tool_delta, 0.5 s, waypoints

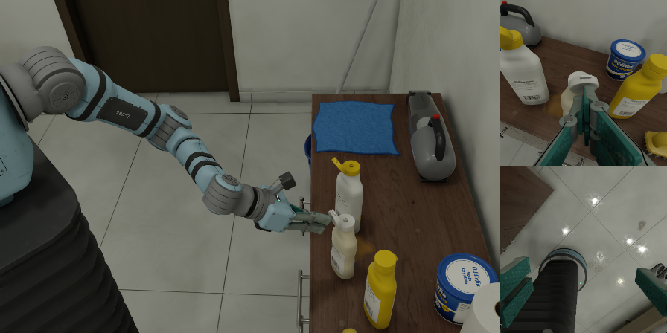R -378 691 64, 0 100 0, -77 0 -64, 120. L 78 821 688, 81 57 14, 24 -10 -97, 0. Camera 1017, -6 69 73, 100 8 0

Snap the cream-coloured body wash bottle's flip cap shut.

R500500500 L532498512500500500500
